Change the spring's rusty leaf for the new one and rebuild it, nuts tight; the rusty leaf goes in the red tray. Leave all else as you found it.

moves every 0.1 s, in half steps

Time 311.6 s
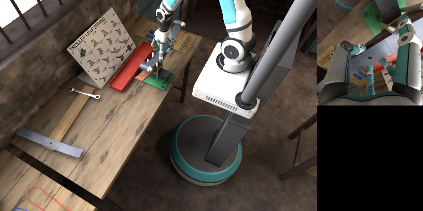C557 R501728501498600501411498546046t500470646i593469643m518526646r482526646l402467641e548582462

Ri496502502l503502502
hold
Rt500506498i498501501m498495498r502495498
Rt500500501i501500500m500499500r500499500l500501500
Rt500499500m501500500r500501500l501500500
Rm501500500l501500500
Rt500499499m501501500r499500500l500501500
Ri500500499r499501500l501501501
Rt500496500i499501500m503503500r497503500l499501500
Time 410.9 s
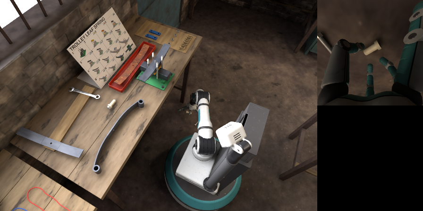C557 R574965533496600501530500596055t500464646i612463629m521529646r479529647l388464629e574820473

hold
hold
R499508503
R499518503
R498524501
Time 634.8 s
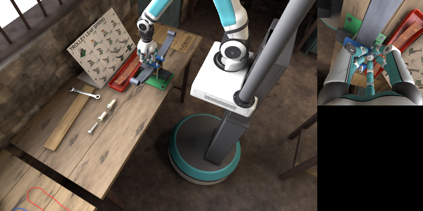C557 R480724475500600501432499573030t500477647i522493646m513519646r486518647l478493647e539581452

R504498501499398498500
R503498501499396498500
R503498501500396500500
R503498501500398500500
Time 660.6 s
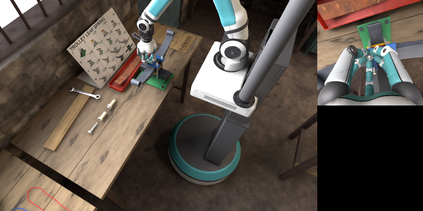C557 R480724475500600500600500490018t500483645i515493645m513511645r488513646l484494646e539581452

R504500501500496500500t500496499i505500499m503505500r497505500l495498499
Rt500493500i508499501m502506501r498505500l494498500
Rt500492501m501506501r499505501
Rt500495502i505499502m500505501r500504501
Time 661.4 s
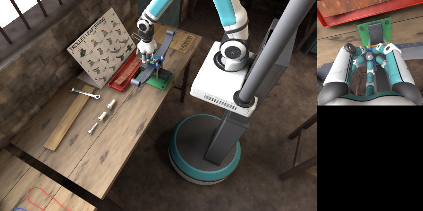C557 R480724475500600500600500499032t500476647i523492646m514519646r486519647l477493647e539581452

R503498501500416500500
R503498501500398500500
R503498501500394500500
R503498501500394500500
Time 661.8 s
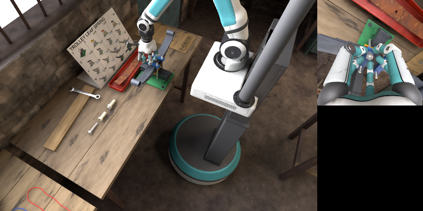C557 R480724475500600501572500569032t500476646i523492646m514519646r486519647l477493647e539581452

R503498501500396500500
R503498501498396501500
R504498501498394501500
R504498501500394500500
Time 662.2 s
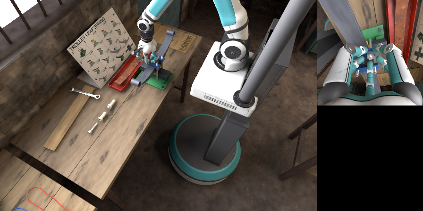C557 R480724475500600500501500600032t500476646i523492646m514519646r486519647l477493647e539581452

R503498501500396500500
R502498499500396500500
R503500501500396500500
R503500501500394500500
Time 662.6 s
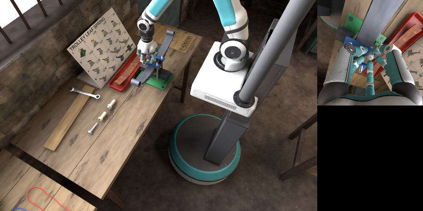C557 R480724475500600500429500570032t500476646i523492646m514519646r486519647l477493647e539581452

R503498501500394500500
R503498501500396500500
R503498501500396500500
R503498501500396500500
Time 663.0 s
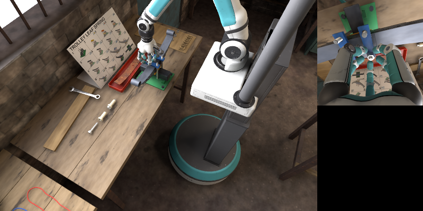C557 R480724475500600500400500498032t500476646i523492646m514519646r486519647l477493647e539581452

R502498499500396500500
R502498499500394500500
R503498501500394500500
R503498501500396500500
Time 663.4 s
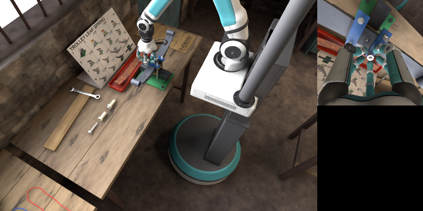C557 R480724475500600500432500426032t500476646i523492646m514519646r486519647l477493647e539581452

R503498501500396500500
R503498501500394500500
R504498501500394500500
R504498501501396502500
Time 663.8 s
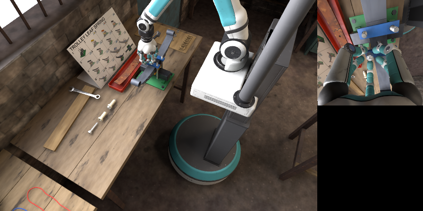C557 R480724475500600500506500400032t500476646i523492646m514519646r486519647l477493647e539581452

R503498501501396502500
R503500501500396500500
R503500501500404500500
R503498501500416500500
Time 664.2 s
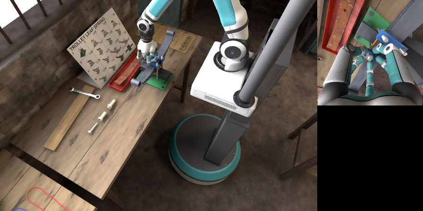C557 R480724475500600500572500431032t500476646i523492646m514519646r486519647l477493647e539581452

R504498501500444500500
R502498499500478500500
R502498499500496500500
R503498501
Rr500499500l501500500
Rt500504500i497501500m498497500r502497500l505501500
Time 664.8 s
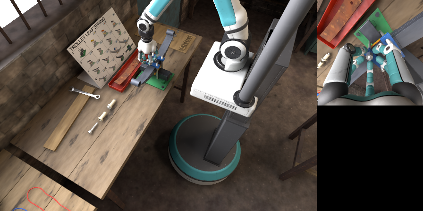C557 R480724475500600500583500445032t500476646i523492646m514519646r486519647l477493647e539581452

R503498501500502500500t500505500i494502500m496494500r503496500l505502500
R503498501500504500500i494502500m497496500r503496500l506502500
Rt500505500m497496500r503496500l506502500
R503498501500504500500t500505500i496502500m497496500r503496500
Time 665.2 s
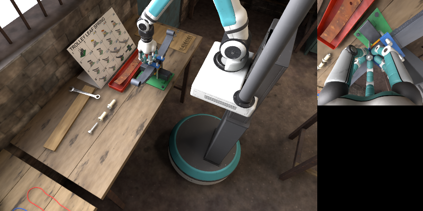C557 R480724475500600500582500443022t500481647i518494646m511515647r489515647l482494647e539581452

Rt500501499i498501499m499498499r501498499l503501498
R504500501498504501500t500502497i494502496m496495496r504495496l507502495
R504500501498504501500t500505497i491503495m495493495r506492494l511504493
R503498501500534500500t500505497m495494495
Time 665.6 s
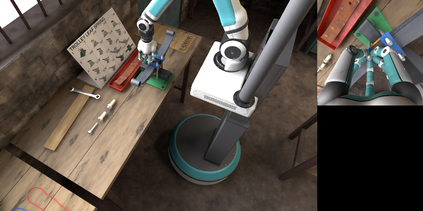C557 R480724475500600500581500441015t500484645i514496644m509511645r491513645l484494646e539581452

R503496501500576500500
R503496501501598502500t500503498i495503497m495496497r503492496l510503495
R503496501501604502500l510500495
R504496501500604500500i496506496m492498496l510497495
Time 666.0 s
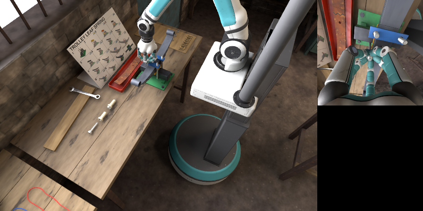C557 R480724475499600500527500404014t500484645i513493645m511510645r492514645l484499646e539581452

R503498501500606500500i496507496r501492496l510495495
R501498504500606500500t500505497i494505496m493496496r502491495l514494494
R502498506500606500500t500507496i492505495m493495496r501489494l516492493
R504498505500606500500i492506495m492495496l517489493
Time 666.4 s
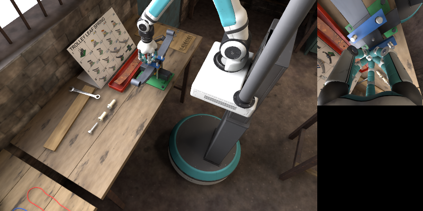C557 R480724474500600500449500414013t500485644i513494644m510509644r496514644l484501645e539581452

R504496505500606500500i492508494m490496495r498487494
R501498504500606500500i493509495m488496495r496483494l515498492
R499498504501606502500i494508496r495481494l513506492
R502498506500606500500i493502496m491495495r499483493l507514494
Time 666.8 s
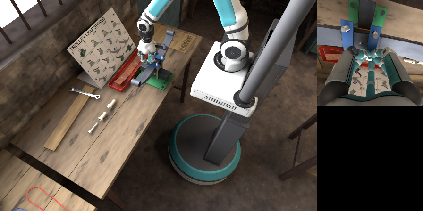C557 R480724474500600500403500476012t500487643i512497643m509510644r494515645l490489644e539581451

R502498506500606500500r498484494
R502498506500606500500m489497495r495482493l510510493
R502498506501606502500t501505498i494506496m487499495l511506493
R500498506501606502500t500504498i496508496m486501496l513503492
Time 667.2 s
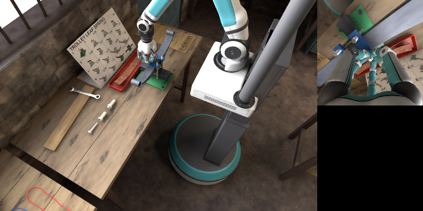C557 R480724474500600500415500553014t500487643i511493644m514506644r494516645l487495645e539581451

R502498506501606502500i495509496m484503496l515502491
R504500505500606500500t500505497i493508495m487499495r501484492l514501492
R503500503500606500500i491508493m485497493r507495495l512499493
R502500506500606500500m482498493r509497497l512497494
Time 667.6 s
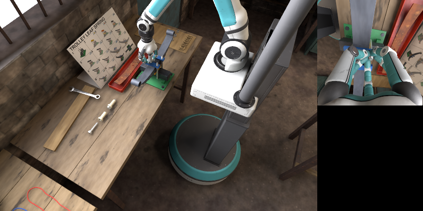C557 R480724474500600500479500598014t500487644i512493644m515509645r487505643l489494644e539581451

R503500508501606502500i492510494r512498495l511498494
R504500507500606500500i495509496r513494493l508507494
R506500504500606500500t500504498i492508494m488493493r511495494l509508494
R503500503500606500500i491509494m492491494r508494495l508509495
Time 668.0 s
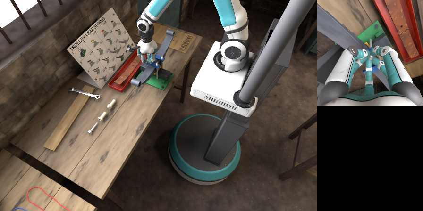C557 R480724474500600500556500583012t500486644i513492644m502515644r490508643l490493644e539581452

R502500506501598502500i490513492m500491496r505492495
R502500506501588502500t500506497i491516492m498490495r502490495l509504494
R502500506500564500500i492517493m497490495r500488495l511502494
R502502506500530500500r499487494l512499493
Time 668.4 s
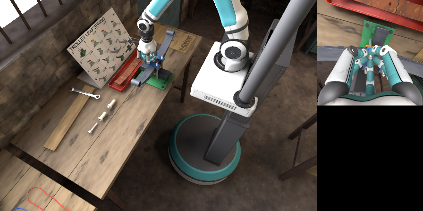C557 R480723474500600500594500534014t500485645i514494644m507514645r492511644l486496645e540581452

R503504503500508500500
Rm496492495l515498492
Ri491508493r504493495l513504492
R503498501
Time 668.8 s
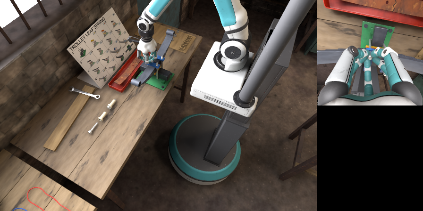C557 R480723475500600500595500531013t500485645i513498644m506514645r486504643l488492645e539581452

Rt500507496i491507494m498490495r504495497l512506493
hold
Ri491503495m498489495r504498499
R503498501r504498498l513504492
hold
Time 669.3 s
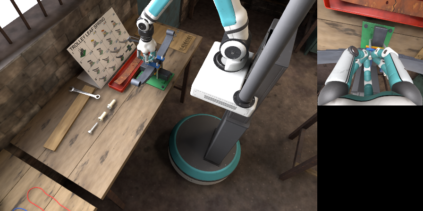C557 R480723475500600500595500531012t500487644i513499643m508512645r486503642l488493645e539581451

Ri491502495r505498498
Rt500499500i497500499m500496499r504504501l506502496
Rt500498501i500499500m501498499r505505501l503502497
hold
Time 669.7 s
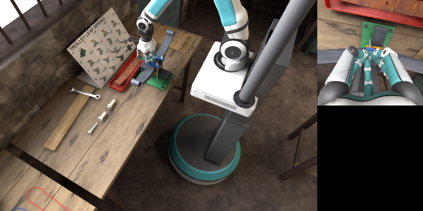C557 R480722475500600500595500531012t500487643i511499642m509512645r487505643l489493644e540581451

R504504501m500499499r503501500l501501498
R507506502500498500500t500501500i500501500m499500500r501498500l499500500
R507508502500496500500t500500499m499500500l498500500
R507508502500496500500i501501500m500501500r500499499
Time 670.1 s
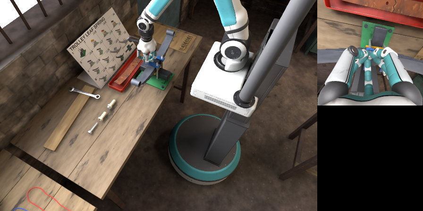C557 R480723475499600500595500532013t500486644i511498642m509513645r487505644l487492644e540581451

R507508502500496500500t500499499m501501500r500500499l498501500
R506506500499496498500t500499500i503500501r500501500
R506506500499480498500t500497500i505500501m502503500r499503500l496500500
R506506500500440500500t500497500i506500502r498503500l497500500
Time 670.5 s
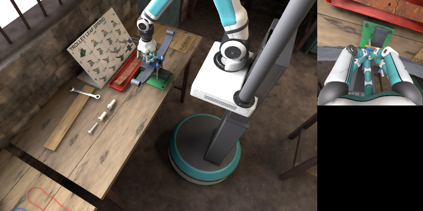C557 R480723475500600500590500544017t500484643i512498641m510514645r486507643l485492643e539581451

R506504500500408500500t500497500i506500502
R504502501500396500500i505499502r498502500
R503500501500396500500r499500500l501500500
R503498501500396500500t500501500i501499501r500499500
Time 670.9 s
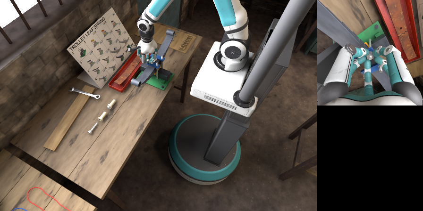C557 R480724475500600500533500594021t500482643i518498643m511516645r484509643l484492644e539581452

R503498501500396500500i499500500
R503498501500396500500t500500501i499499500m501501500r501503501l498500501
R503498501500396500500t500498502i500498501m501501501r501505502l497500502
R503498501500396500500
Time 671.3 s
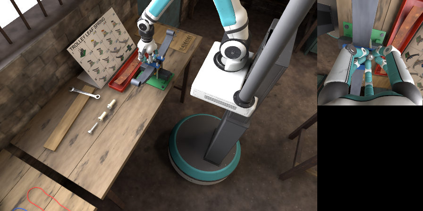C557 R480724475500600500455499589023t500481645i518496644m512517645r485511644l482492645e539581452

R503498501500396500500i500499501
R504498501500396500500
R503498501500396500500t500499500i501499501m501501500r500503501l498501500
R503500501500396500500t500498501i503498502r501504502l498501501
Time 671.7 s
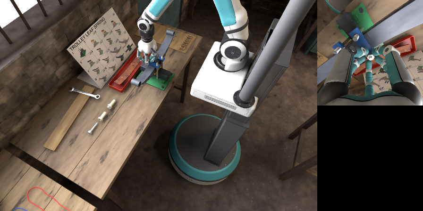C557 R480724475499600500405499531025t500480645i519495645m512517646r485514645l481492645e539581452

R503500501500396500500t500497501m501501501r501505502l497501501
R503498501500396500500i503498501m501501501
R503498501502396499500
R503498501502396499500
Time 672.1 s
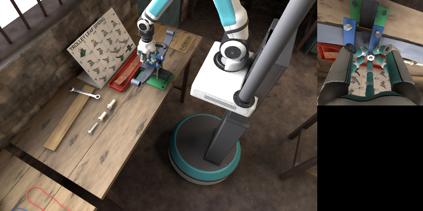C557 R480724475500600500411500453029t500477646i522493646m513518647r487518647l479493646e539581452

R504498499500396500500r500501500
R502498499500396500500
R503498501500396500500
R503498501500396500500
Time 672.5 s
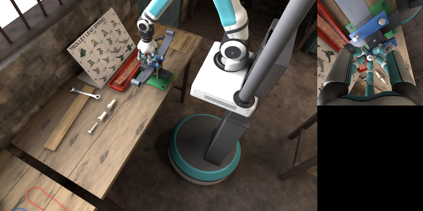C557 R480724475500600500471500404030t500477646i522493646m513518647r487518647l478493646e539581452

R503500501500396500500
R503500501500398500500
R503498501500410500500
R503498501500430500500
